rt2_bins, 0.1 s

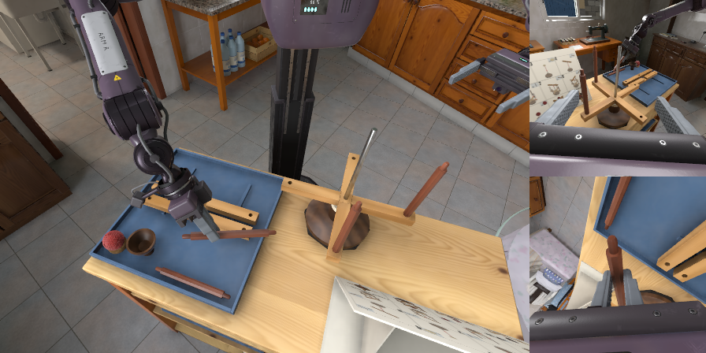R 539 -312 161, 39 41 -83, -90 -3 -43, 16. L 376 291 361, 30 -92 -26, -95 -31 0, 110. Base. Camera 830 -241 690, -63 9 -77, 13 99 1

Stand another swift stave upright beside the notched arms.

0 124 142 139 119 112 146 255 128 128 128 128 128 128 0 128 128 128
